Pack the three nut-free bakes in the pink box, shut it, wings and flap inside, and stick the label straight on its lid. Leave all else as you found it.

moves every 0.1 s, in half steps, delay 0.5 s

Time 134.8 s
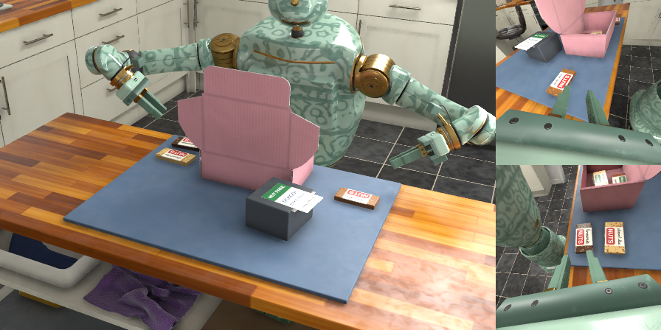C528 R443669645573567487481501402030e409658720 L590671579412548495514535593030e664676643

R499408486460510479500 L485402517507496497500
R499394483454512475500 L470392511513500497500
R499388483453514474500 L453394505520506496500
R496386483453514474500 L435406493529510495500
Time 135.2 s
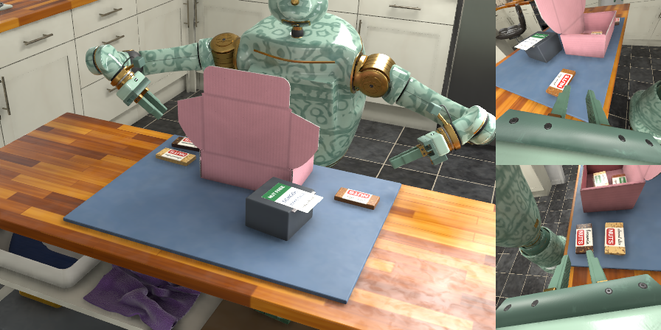C528 R443668644574566485480499402030e409658720 L590670579412548495514535593030e664676643

R497386484453512474500 L425416481535514495500e462284466
R500390477457512475500 L417428467533514494500e421310450
R505398465467512481500 L409444458531516493500
R519428444492512493500 L410466442520518489500
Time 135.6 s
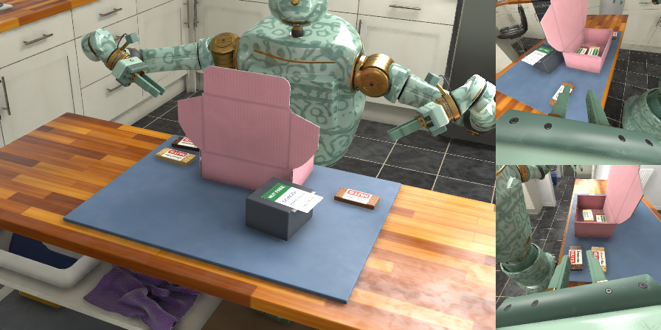C528 R443650641580548464472477407030e409658724 L587651582413550496513529595030e665664637

R532462428519510508500 L412490429507520487500
R537496419538506515500 L423514423495520484500
R536520417548504521500 L434530425487518484500
R532540418552504523500 L452528441486512488500
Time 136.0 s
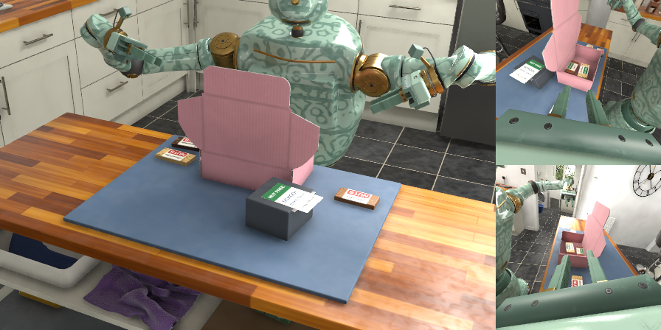C528 R442626638581519445458454422030e409659724 L572633579417553516522506597030e657623629

R530552422553504521500 L469522458489508493500
R528558429551502518500 L488512479495504497500
R523556436547502516500
R515544452537502514500 L502500499
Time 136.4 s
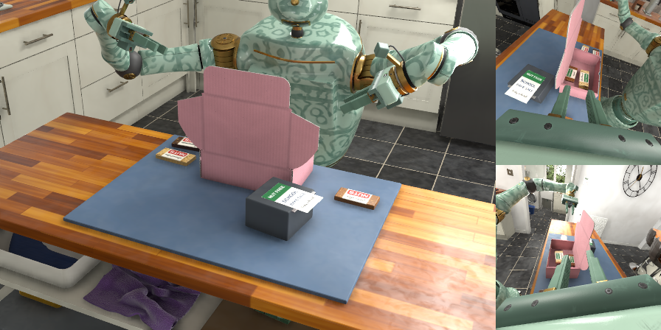C528 R447617624578525442454460421030e410653708 L554630566426560531536496593030e628608612

R511530468524502511500
R505516483512500506500
hold
hold
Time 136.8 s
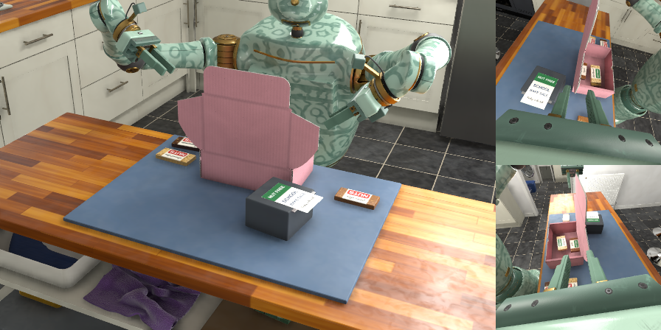C528 R453627607572554457457485411030e416641689 L546634557433566533543499590030e611610605

hold
R503498500 L506498501 B500500499
R512498496 L513498500500498500500 B500499497
R520498489500498500500 L523498500 B500498493
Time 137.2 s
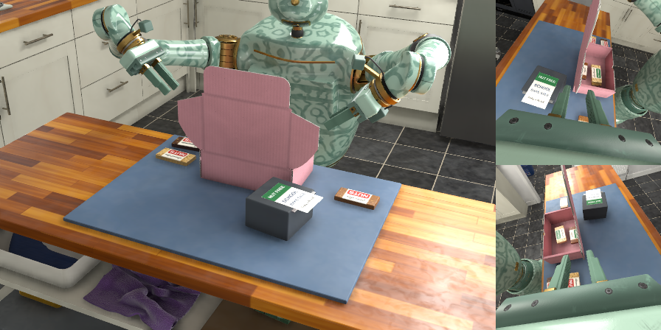C528 R455634600568567469458500409030e423635679 L546634557433566532543499590030e611610605

R527498486500494500500 L533500499499496498500 B501497489
R535500480500494500500 L543500499499494498500 B501496485
R542500476500494500500 L551498500500492500500 B501495483
R548498474500492500500 L558498499500492500500 B501494481
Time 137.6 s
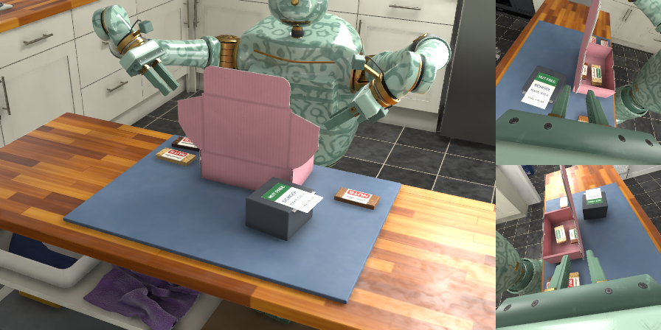C528 R455634599568567469458500409030e423634679 L546634557433566532543499590030e611610605

R551498471500490500500 L564498500500492500500e551508513 B501493479
R553500467500492500500 L567500497500492500500 B501493478
R553500467498492501500 L567500497500492500500 B501493477
R553498470498492501500 L566500499500492500500 B502494478
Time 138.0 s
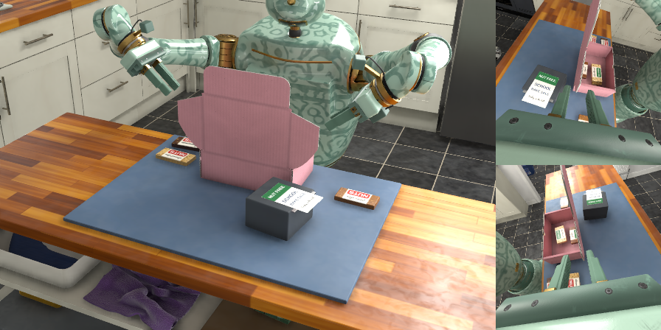C528 R456634599568567469458500409030e423634679 L547635556433567532543500591030e611609605

R550498473500492500500 L560498498500492500500 B502494479
R546498474500492500500 L554498497500492500500 B501494481
R541498477500494500500 L548500500500494500500 B500495483
R533498484500496500500 L540498501500496500500 B501496487
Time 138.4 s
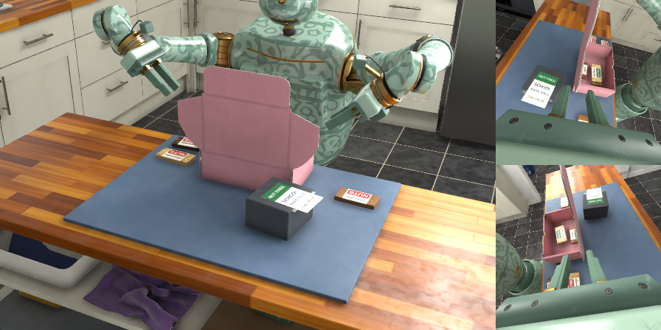C528 R456635599568567469458501409030e425632679 L547634557432567532542500591030e612611605

R524498486498496501500 L531498501500496500500 B501497490
R515500490 L519500498 B500498494
R507498497
L504498502
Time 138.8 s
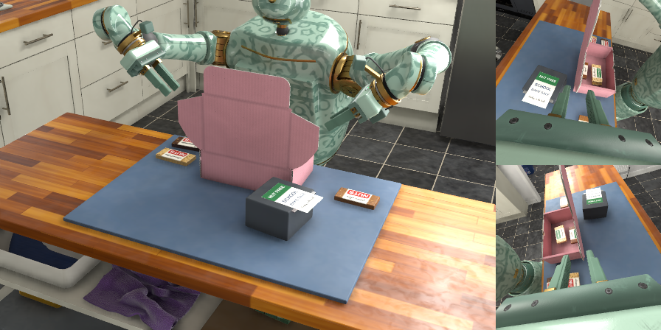C528 R456635599568567469458501409030e427629680 L546635556432566532542500591030e611612605

hold
hold
hold
hold
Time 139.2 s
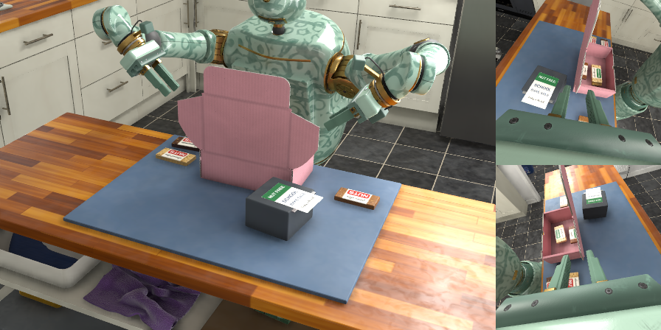C528 R456635599567567469458500409030e428628681 L546635557432566532542500591030e610613605

hold
hold
R513512497500500500496 L486508508500500500497
R528524490500500500488 L470520517500498500488
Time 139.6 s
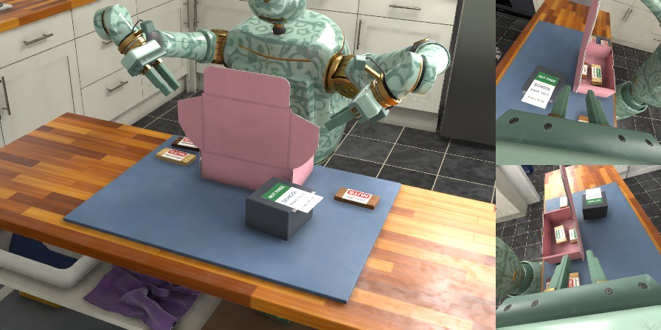C528 R456634599567567469458500409030e429628681 L547635557432566532543500591030e610613605

R539536484 L458530524
R542540482 L456532525499498498500
R537536486 L459528523
R528524490499500498490 L470520517500498500491
R515512496 L485510510
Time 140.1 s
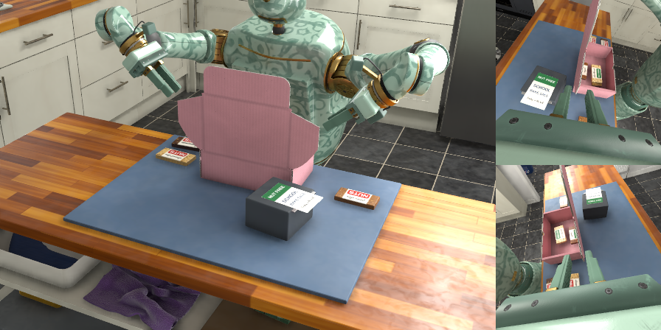C528 R458636599567567469458500409018e428629681 L545636558432566532542500591018e610613605

R506504501500502500500 L497502505500498500500
R504500505500512500500 L502498506500490500500
R505498509500524500500 L503498510500478500500
R507498512500536500500 L504498515499464498500
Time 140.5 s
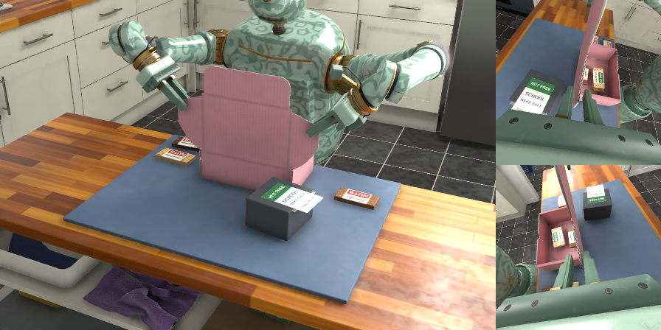C528 R466644595567567469458500409007e429635679 L536642562433567531541500591008e612614606

R510498515498546501500 L504498517499452498500
R513498516498552501500 L502498519500448500500
R514498514500556500500 L499498521500446500497
R516500513500556497500 L496498521502444499500
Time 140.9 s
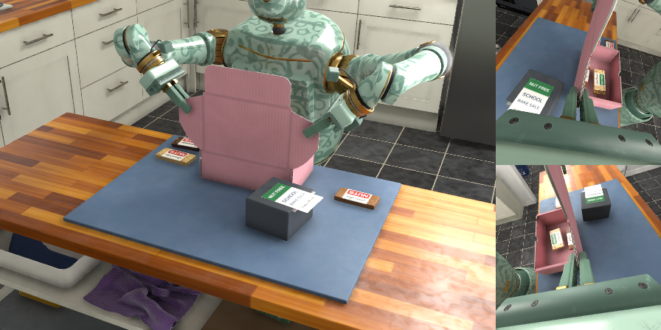C528 R467645595566567465453500412007e428637679 L535644563431567527536499593007e614615606

R517500512499556498500 L495498522502444499500
R518498509500556500500e503484497 L495498519500444500504e521488532
R519498508500556500500 L494498518502444499500e508466532
R519498505500554500500 L493500516503446500500e495442535
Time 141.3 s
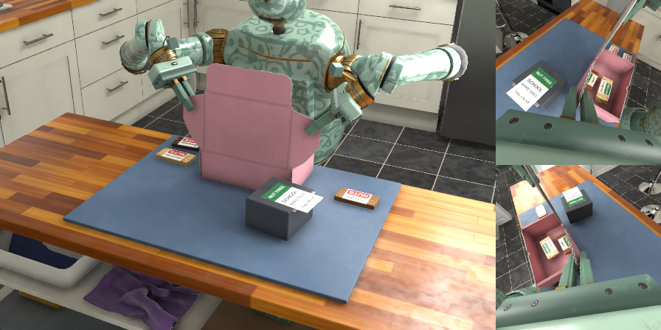C528 R469645597549567445426499433008e420642686 L536644566426567502503500600009e627618614

R517498505500550500500 L493500516502452499500
R514498504500538500500 L496500514502462499500
R508500504500524500505 L499500508500474500505
R498500510500504500500 L509500505500496500500
